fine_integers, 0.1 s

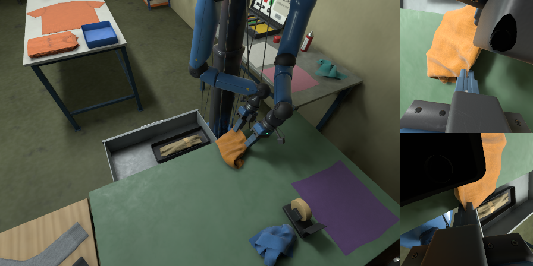R 289 -167 201, 9 -50 -86, -6 -86 50, 3. L 395 -167 210, -9 -50 -86, -4 87 -49, 2. Base. Camera 813 -635 1007, -56 28 -78, 43 90 2
28926,-16693,20114,26097,-481,1448,326,39511,-16744,20974,322,-29442,7818,224,0,0,0

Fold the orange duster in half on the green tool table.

28966,-14729,18627,25573,-545,1396,0,39572,-14770,19367,407,-29217,8737,416,9,-2,0
